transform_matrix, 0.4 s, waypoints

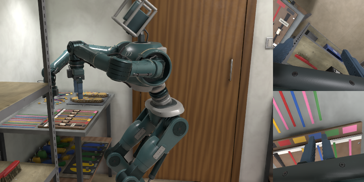R 509 -218 54, 0 1 -100, -46 -89 -1, 15. L 401 162 231, 0 0 -100, 0 100 0, 110. Base. Camera 582 1465 582, -33 -91 -26, -94 34 0
right matrix: 0.887 -0.461 0.001 0.509 -0.461 -0.887 0.010 -0.218 -0.003 -0.009 -1.000 0.054; gripper: 0.015
left matrix: -1.000 0.000 0.000 0.401 0.000 1.000 0.000 0.162 0.000 0.000 -1.000 0.231; gripper: 0.110
base: 0.000 0.000 0.000

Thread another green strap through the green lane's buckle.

right matrix: 0.887 -0.461 0.000 0.545 -0.461 -0.887 0.001 -0.252 0.000 -0.001 -1.000 0.041
